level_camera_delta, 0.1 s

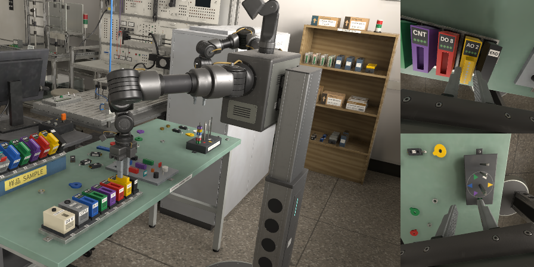R 44 518 2114, 0 100 0, 96 0 -28, 39. L -237 654 1423, 1 100 0, 46 0 89, 25. Base. Camera 761, 3 31 95, 100 -9 0

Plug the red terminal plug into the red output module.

R501500500 L501482540500500500516 B500500500
